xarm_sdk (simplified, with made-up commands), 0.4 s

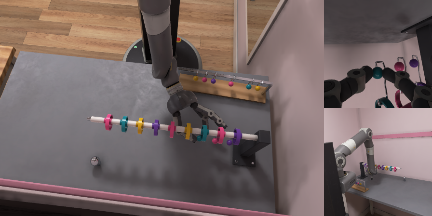R 737 -13 914, 88 28 -39, -22 96 20, 14, tips 0 -20 176, 30 94 176, 0 17 178, -30 95 176. Base. Camera 957 -191 1784, -37 7 -92, 20 98 0
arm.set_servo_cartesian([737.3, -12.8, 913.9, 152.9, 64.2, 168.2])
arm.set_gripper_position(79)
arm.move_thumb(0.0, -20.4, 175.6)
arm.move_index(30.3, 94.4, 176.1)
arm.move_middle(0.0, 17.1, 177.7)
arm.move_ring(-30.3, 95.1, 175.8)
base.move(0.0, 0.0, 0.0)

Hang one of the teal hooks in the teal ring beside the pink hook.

arm.set_servo_cartesian([737.7, -12.3, 912.3, 152.2, 64.1, 167.5])
arm.set_gripper_position(0)
arm.move_thumb(0.0, -9.9, 171.8)
arm.move_index(30.3, 95.0, 176.0)
arm.move_middle(0.0, 2.6, 171.9)
arm.move_ring(-30.3, 94.8, 176.0)
base.move(-0.2, 0.0, 0.0)
